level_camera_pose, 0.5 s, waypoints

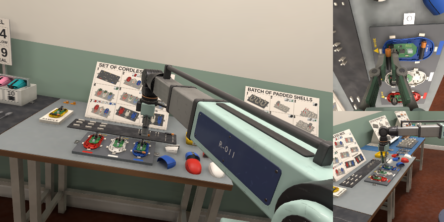R -24 404 861, 1 100 0, -3 0 -100, 9. Camera 1275, 5 33 94, 99 -16 0
R494601465501600500497500400009

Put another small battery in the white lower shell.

R470604447500600500498500400000
